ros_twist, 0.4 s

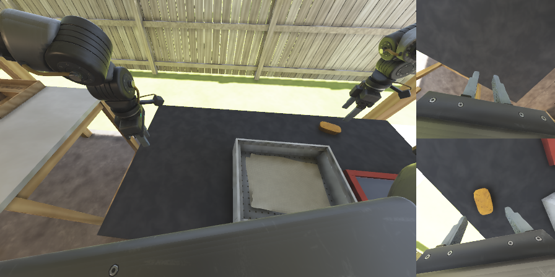R 501 -689 129, -1 1 -100, -80 59 1, 84. L 440 166 167, 0 0 -100, -99 -10 0, 30. Base. Head -8 53. Camera 124 -9 554, 59 -8 -80, -14 -99 0

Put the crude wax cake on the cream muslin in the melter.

right_twist: {linear: {x: 0.007, y: -0.010, z: -0.180}, angular: {x: 0.00, y: 0.00, z: 0.06}}
right_gripper: {position: 0.084}
left_twist: {linear: {x: 0.000, y: 0.000, z: 0.000}, angular: {x: 0.00, y: 0.00, z: 0.00}}
left_gripper: {position: 0.030}
cmd_vel: {linear: {x: 0.000, y: 0.000}, angular: {z: 0.000}}
head: {pan: 0.00, tilt: 0.00}
